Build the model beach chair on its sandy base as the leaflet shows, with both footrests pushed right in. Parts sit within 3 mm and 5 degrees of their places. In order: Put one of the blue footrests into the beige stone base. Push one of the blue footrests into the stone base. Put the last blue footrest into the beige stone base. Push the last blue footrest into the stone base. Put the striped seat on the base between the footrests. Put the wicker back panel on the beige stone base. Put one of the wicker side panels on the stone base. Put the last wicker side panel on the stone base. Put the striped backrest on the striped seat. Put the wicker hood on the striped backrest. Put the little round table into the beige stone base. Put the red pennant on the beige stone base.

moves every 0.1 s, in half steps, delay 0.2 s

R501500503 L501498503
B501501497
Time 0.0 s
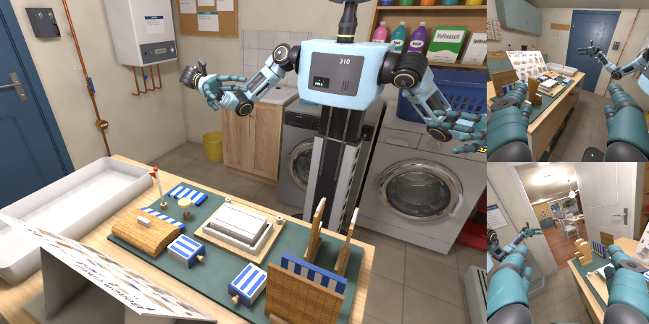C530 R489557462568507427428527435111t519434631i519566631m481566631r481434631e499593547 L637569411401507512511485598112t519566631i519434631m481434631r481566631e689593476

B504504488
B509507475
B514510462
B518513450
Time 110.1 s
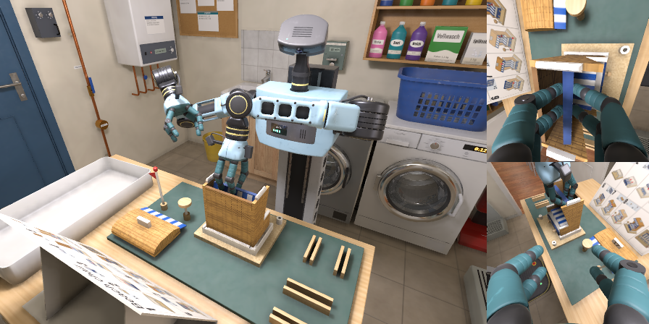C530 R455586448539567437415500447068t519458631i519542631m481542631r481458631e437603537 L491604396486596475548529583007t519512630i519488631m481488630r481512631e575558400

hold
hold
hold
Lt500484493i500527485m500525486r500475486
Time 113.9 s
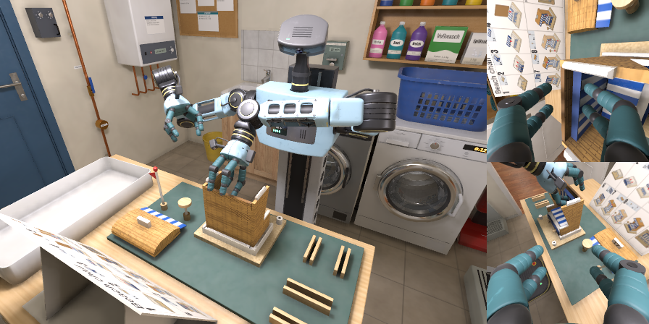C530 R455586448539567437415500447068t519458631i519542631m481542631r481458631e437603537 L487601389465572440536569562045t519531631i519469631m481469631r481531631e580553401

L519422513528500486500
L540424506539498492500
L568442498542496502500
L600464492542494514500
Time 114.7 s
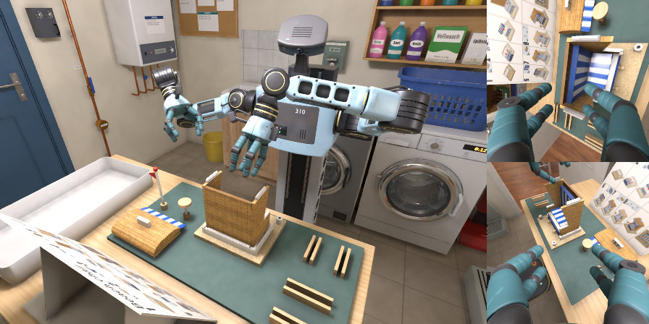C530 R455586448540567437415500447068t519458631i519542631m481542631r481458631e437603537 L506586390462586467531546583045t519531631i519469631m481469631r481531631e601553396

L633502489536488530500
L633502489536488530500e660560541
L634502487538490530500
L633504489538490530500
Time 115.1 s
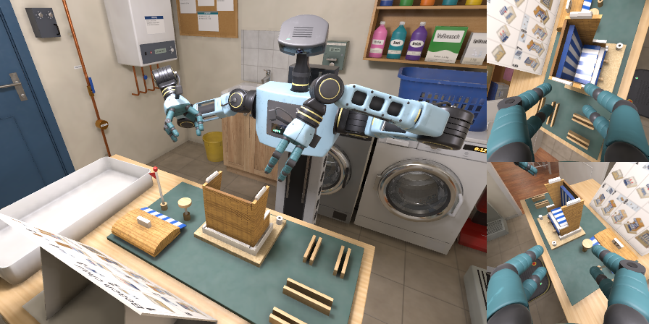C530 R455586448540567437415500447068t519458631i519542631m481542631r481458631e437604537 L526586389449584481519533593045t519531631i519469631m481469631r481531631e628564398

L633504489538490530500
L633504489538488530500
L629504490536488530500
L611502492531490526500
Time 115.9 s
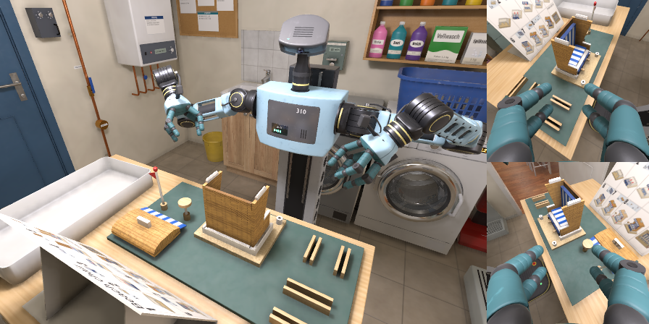C530 R455586448539567437415500447068t519458631i519542631m481542631r481458631e437603537 L562586386426567502504501600045t519531631i519469631m481469631r481531631e661579424

hold
hold
hold
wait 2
L499500504
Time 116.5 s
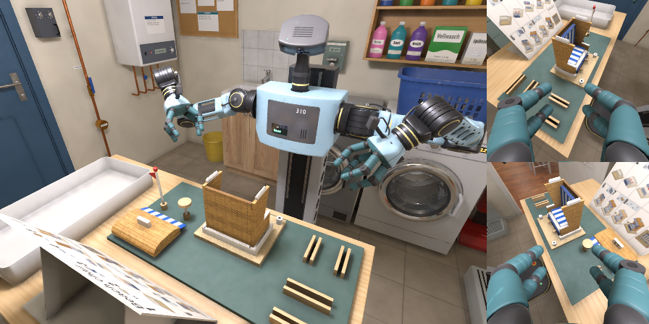C530 R455586448539567437415500447068t519458631i519542631m481542631r481458631e437603537 L563586385426567503504500600045t519531631i519469631m481469631r481531631e662580425

hold
hold
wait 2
B499498503
B495490511
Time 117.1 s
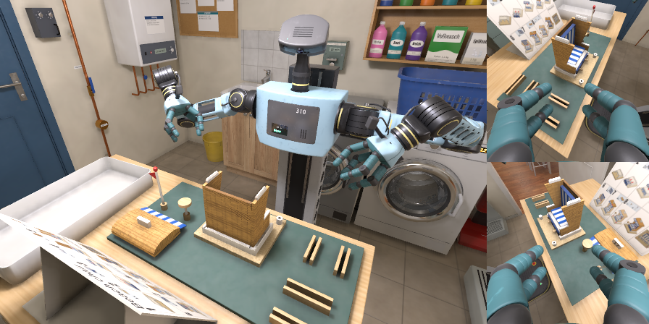C530 R455586448539567437415500447068t519458631i519542631m481542631r481458631e437603537 L563586386426567503504500600045t519531631i519469631m481469631r481531631e662580425

B490479524
B485467536
B481457547
B478448556
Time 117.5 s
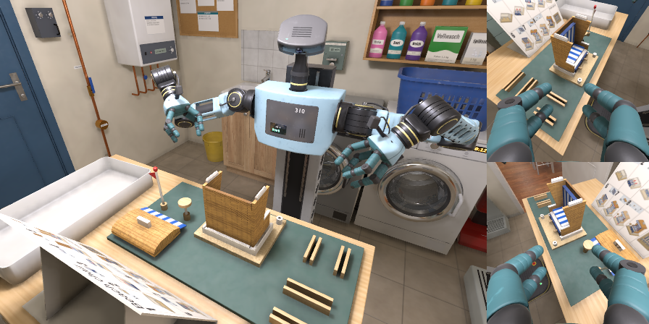C530 R455586448543567440419500442068t519458631i519542631m481542631r481458631e431604536 L566587392425567499498499600045t519531631i519469631m481469631r481531631e661580438

B476442564
B475438568
B474436570
B474437569
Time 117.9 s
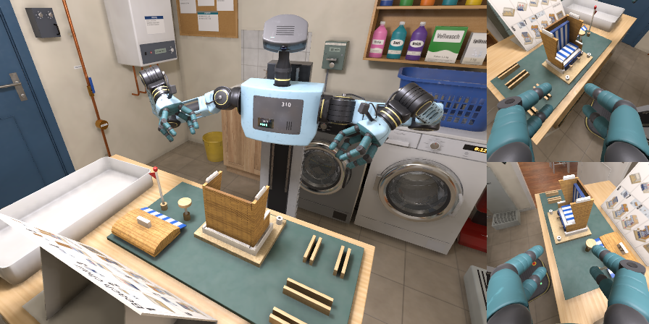C530 R450586451553567448430500429068t519458631i519542631m481542631r481458631e412603532 L569586415427567485480500598045t519531631i519469631m481469631r481531631e656580476

B475440566
B477446560
B480453552
B484462542
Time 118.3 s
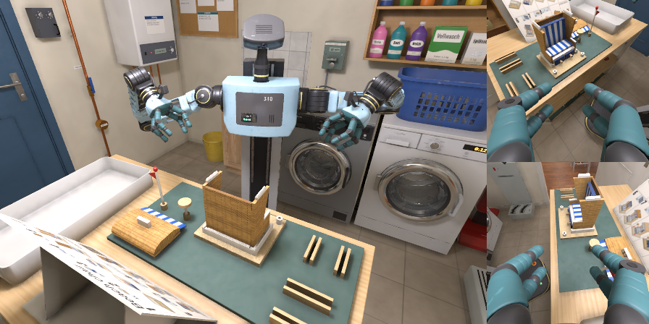C530 R444586452562567459445500417068t519458631i519542631m481542631r481458631e392603525 L568586439431567472462500593045t519531631i519469631m481469631r481531631e642580515

B488473530
B493485517
hold
hold
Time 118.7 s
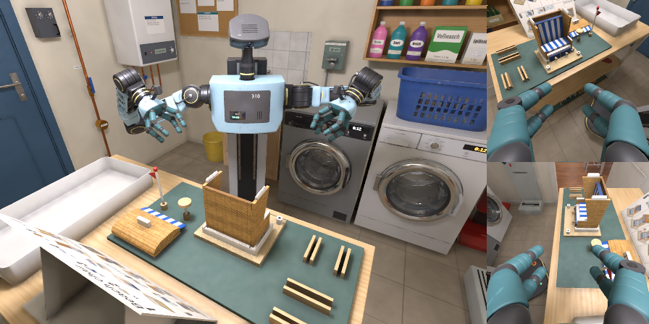C530 R441586452566567465453500412068t519458631i519542631m481542631r481458631e383603519 L566586451434567466454500589045t519531631i519469631m481469631r481531631e633580533

hold
hold
hold
R489504482502500505500t500505500i500495500m500495500r500505500
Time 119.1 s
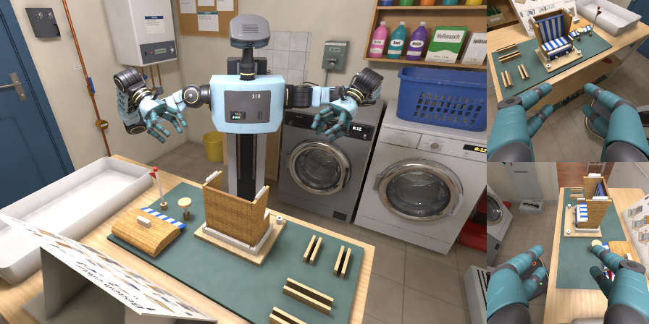C530 R442586451565567465453500412068t519458631i519542631m481542631r481458631e383603519 L567587450434567466454500589045t519531631i519469631m481469631r481531631e633580533

R482510456505500510500t500512500i500488500m500488500r500512500
R471518424509502516500t500512500i500488500m500488500r500512500e497448461
R459524403510504520500t500512500i500488500m500488500r500512500e513466431
R453526393513504524500t500503500i500496500m500496500r500504500
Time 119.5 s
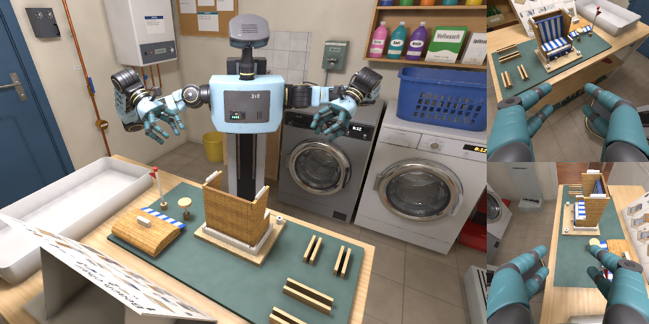C530 R440588446563571467453500412050t519467631i519533631m481534631r481467631e382598517 L567586451434567466454500589045t519531631i519469631m481469631r481531631e633580533

R453528386512504525500t500510498i500484497m500484497r500516497
R455528385514504526500t500503500i500495499m500496499r500504499
R457530386512504527500t500511498i500484496m500484496r500516496e553472402
R458534388509504522500t500498501i500501501m500501501r500499501e550466416
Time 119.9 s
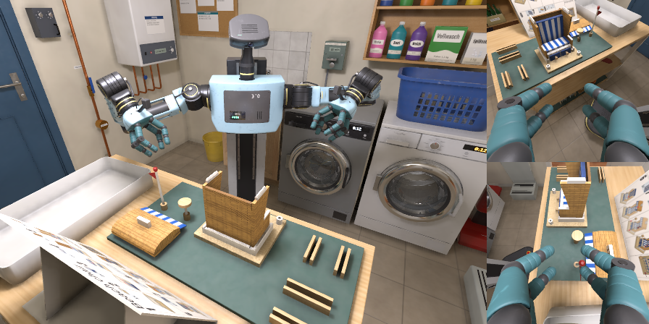C530 R432592428553580472452502412028t519477630i519521630m481522630r481478630e388596501 L567586450434567466454500589045t519531631i519469631m481469631r481531631e633580533

R457542392505504517500t500498501i500504502m500503502r500496502e548470430
R458560401499504504500i500507502m500507502r500493502e538488452
R461578410492504493500m500504501
R472594422485504482500
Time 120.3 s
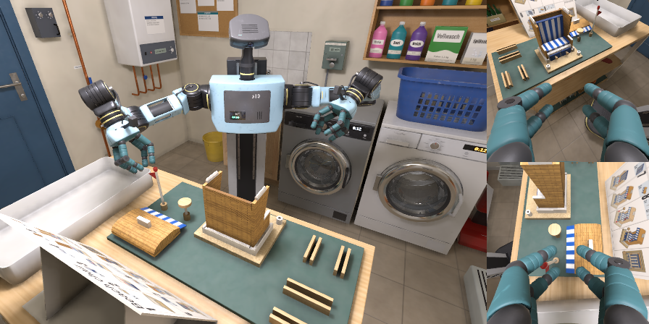C530 R425599411546586476451502413029t519476631i519522631m481522631r481478631e396591489 L567586451434567466454500589045t519531631i519469631m481469631r481531631e633580533

R483602433483504477500
R499592447486502480500
R513572462489502488500
R516544478
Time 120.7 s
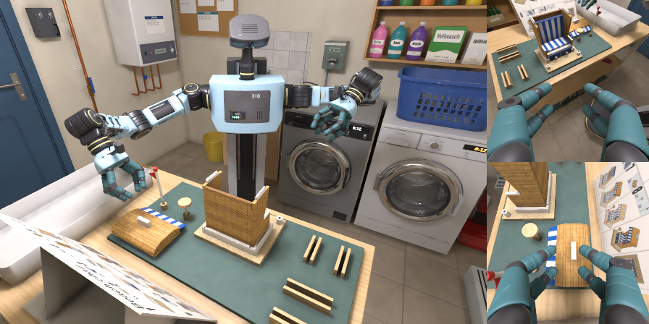C530 R422614399554579470450502413031t519476631i519524631m481524631r481476631e399596487 L567586451434567466454500589045t519531631i519469631m481469631r481531631e633580534

hold
hold
R501502503
hold
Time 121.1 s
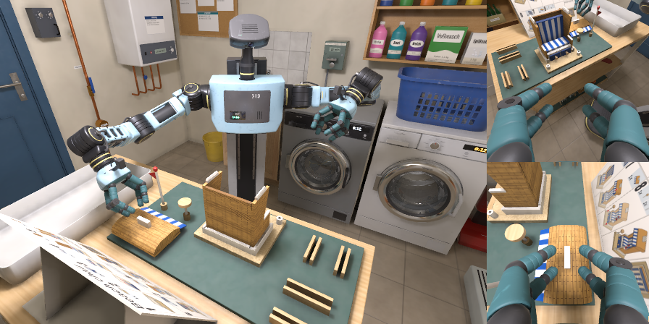C530 R424619396556577468450500414031t519476631i519524631m481524631r481476631e400598487 L567586451434567466454500589045t519531631i519469631m481469631r481531631e633580534

hold
R509510499
R517522493
R527536488
